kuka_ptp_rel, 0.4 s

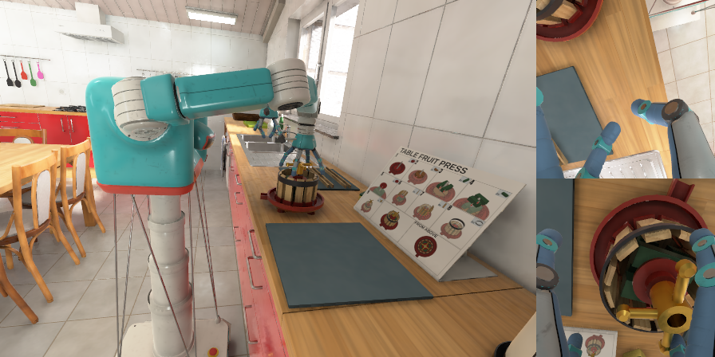R joints 103 24 -90 76 107 -78 11, 476 -3 171, 0 1 -100, 53 85 1, 126, tips 0 -78 120, 78 0 120, 0 78 120, -78 0 120. L joints 86 71 -65 121 -74 94 -78, 373 243 242, 0 0 -100, -85 -52 0, 20, tips 0 17 123, 96 0 109, 0 -16 123, -96 0 109. Torso joints 533. Base. Camera 243 -845 416, 13 94 -32, 99 -11 8

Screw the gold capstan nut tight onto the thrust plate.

R: PTP_REL {A1 0.67, A2 10.82, A3 -2.52, A4 15.96, A5 -0.49, A6 3.68, A7 4.37}
L: PTP_REL {A1 0.14, A2 0.14, A3 0.13, A4 -0.06, A5 0.23, A6 0.14, A7 -0.11}
L: GRIP(19.9)
SET_torso({t1 -1.8})
